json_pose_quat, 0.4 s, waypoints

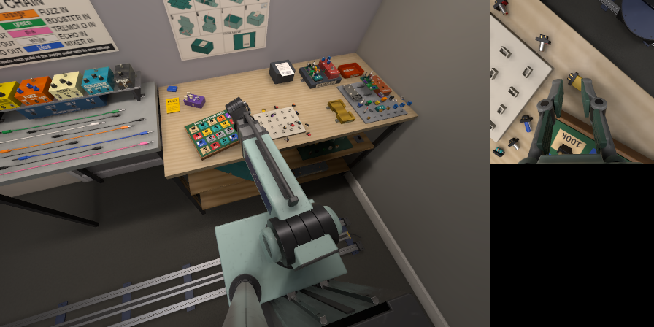R 538 -49 40, -14 -37 -92, -66 73 -20, 24. Base. Camera 18 152 790, 47 -13 -87, -27 -96 0
{"arm": {"position": [0.538, -0.049, 0.040], "rotation": [0.130, 0.335, -0.920, 0.155], "gripper": 0.024}, "base": [0.000, 0.000, 0.000]}

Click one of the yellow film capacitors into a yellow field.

{"arm": {"position": [0.535, -0.046, 0.043], "rotation": [0.217, 0.515, -0.792, 0.245]}}
